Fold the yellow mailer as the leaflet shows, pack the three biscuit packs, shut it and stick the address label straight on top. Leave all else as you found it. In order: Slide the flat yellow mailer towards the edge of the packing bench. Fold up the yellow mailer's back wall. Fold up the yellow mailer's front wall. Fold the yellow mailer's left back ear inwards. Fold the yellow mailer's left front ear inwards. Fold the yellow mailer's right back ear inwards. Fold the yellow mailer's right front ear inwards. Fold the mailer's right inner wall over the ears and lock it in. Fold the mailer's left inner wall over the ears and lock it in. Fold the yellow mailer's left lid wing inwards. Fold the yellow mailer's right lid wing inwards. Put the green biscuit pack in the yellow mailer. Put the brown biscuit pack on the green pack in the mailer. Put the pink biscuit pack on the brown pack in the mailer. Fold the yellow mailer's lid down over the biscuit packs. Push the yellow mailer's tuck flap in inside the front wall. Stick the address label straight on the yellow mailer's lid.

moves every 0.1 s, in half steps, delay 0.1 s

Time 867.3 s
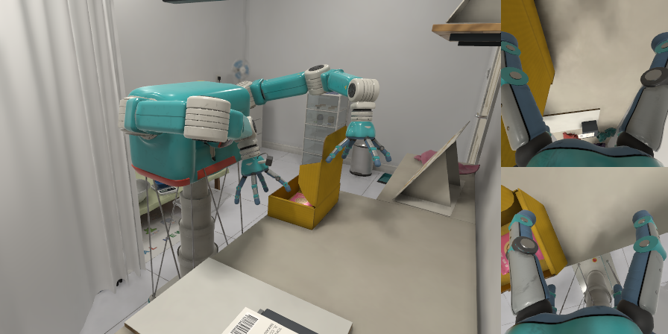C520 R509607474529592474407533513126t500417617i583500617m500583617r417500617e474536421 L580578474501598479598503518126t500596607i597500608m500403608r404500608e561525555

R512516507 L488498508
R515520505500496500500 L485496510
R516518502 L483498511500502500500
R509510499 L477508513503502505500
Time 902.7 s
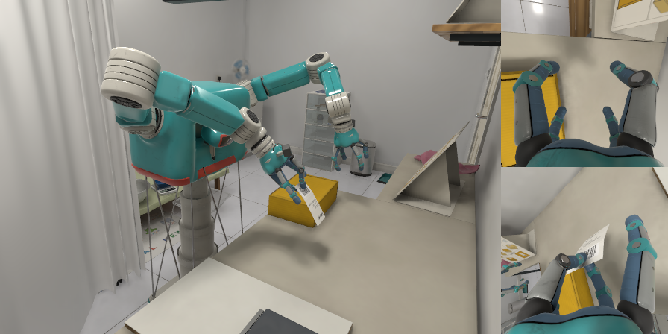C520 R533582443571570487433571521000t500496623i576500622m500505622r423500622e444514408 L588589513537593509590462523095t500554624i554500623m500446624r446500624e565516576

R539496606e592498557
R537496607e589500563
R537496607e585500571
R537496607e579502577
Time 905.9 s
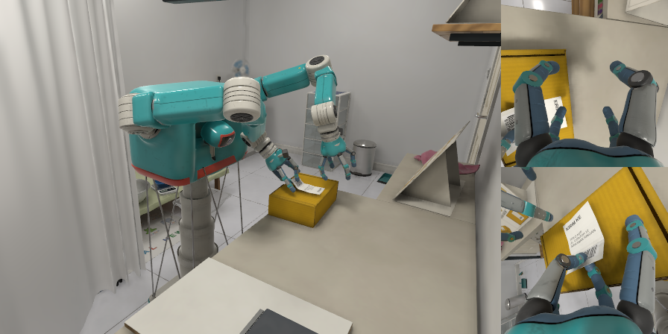C520 R539606509570570488433571521000t500496623i576500622m500505622r423500622e492530454 L575596506537593509590462523095t500554624i554500623m500446624r446500624e564518567

L461524485
L485528495
L498530501
L498526501
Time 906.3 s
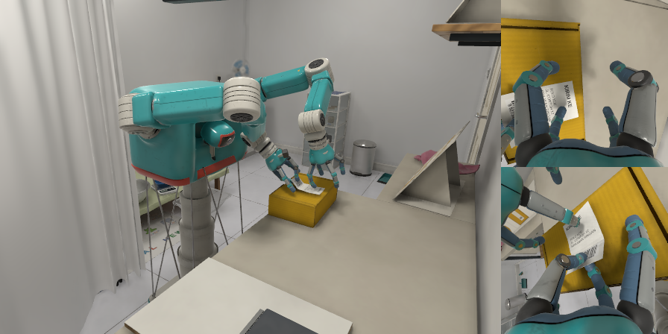C520 R539606509570570488433571521000t500496623i576500622m500505622r423500622e492530454 L567602502537593509590462523095t500554624i554500623m500446624r446500624e563521561

L498514501
Lm500498500
L502508503502500499500
Lm500496500
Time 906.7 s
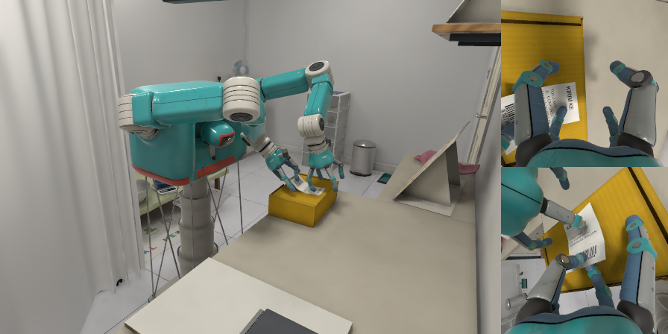C520 R539606509570570488433571521000t500496623i576500622m500505622r423500622e492530454 L566605502536593508590463523092t500554624i554500623m500449623r446500624e563523560

L502506503m500495501
Lm500494501
hold
R501498497 Lm500493501
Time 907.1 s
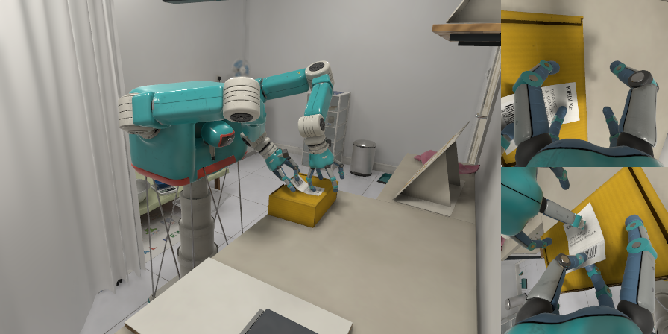C520 R539606509570570488433571521000t500496623i576500622m500505622r423500622e492530454 L567605502536593508590464523093t500554624i554500623m500449623r446500624e563523561

hold
Lm500492501
Lm500492500
Lm500491500
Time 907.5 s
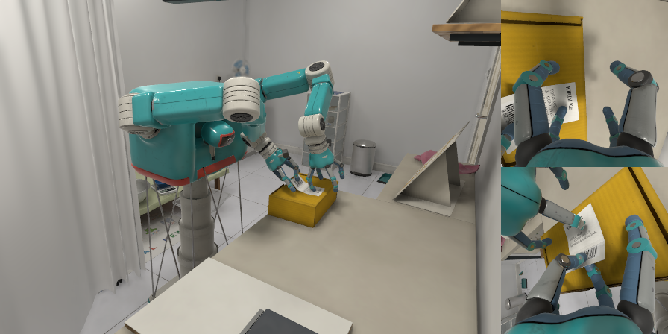C520 R539606508570570488433571521000t500496623i576500622m500505622r423500622e492530453 L567605502535593508590464523093t500554624i554500623m500448623r446500624e563523561

R501498502500504500500
R501498504500510500500 Lm500491500
R502496506500510500500 Lm500490500
hold
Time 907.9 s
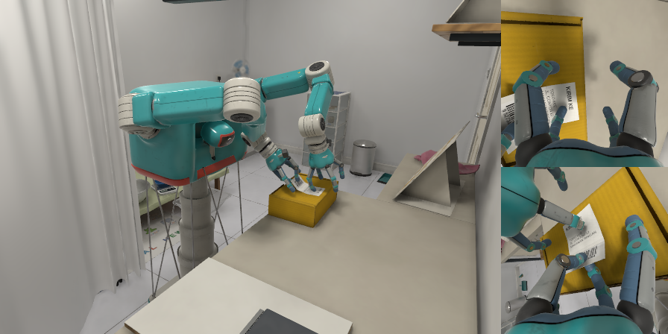C520 R539606509570570485434571523000t500496623i576500622m500505622r423500622e493531455 L567605502536593508590464523093t500554624i554500623m500448623r446500624e563523561

Lm500489500
R501498504 Lm500489499
hold
Rt500504497m500495497 Lm500488499
